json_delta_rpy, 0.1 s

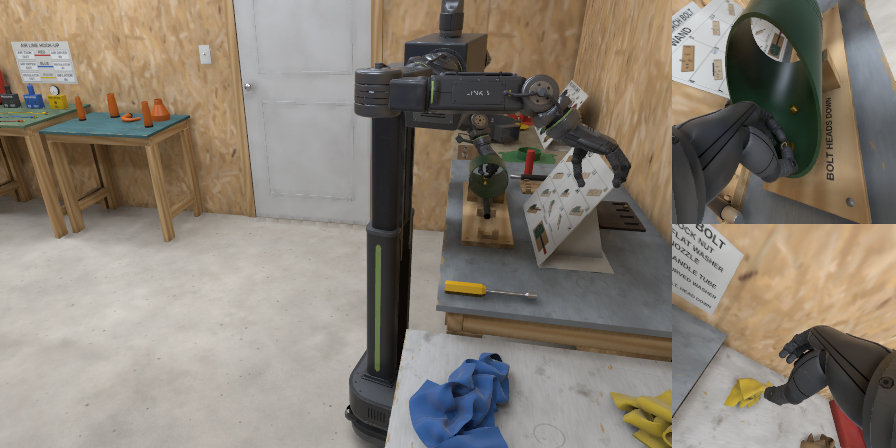R 459 -439 1252, 21 0 -98, 98 0 21, 45, tips 12 11 105, 18 67 105, 3 68 105, -11 68 102, -23 70 92. L 128 343 943, 0 0 -100, -75 66 0, 3, tips 15 -28 91, 15 -50 92, 5 -37 62, -8 -34 55, -18 -33 50. Base. Camera 409 -1439 1595, -41 80 -43, 90 44 -3

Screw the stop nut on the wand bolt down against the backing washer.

{"right": {"position": {"x": 0.4, "y": 0.9, "z": 0.2}}, "left": {"position": {"x": -0.4, "y": 0.1, "z": -0.1}, "rotation": {"roll": 0.0, "pitch": 0.0, "yaw": -4.8}, "grip": 0.02, "thumb": {"thumb_x": -0.1, "thumb_y": 1.4, "thumb_z": -0.9}, "index": {"index_x": 1.1, "index_y": 3.8, "index_z": -0.9}}}
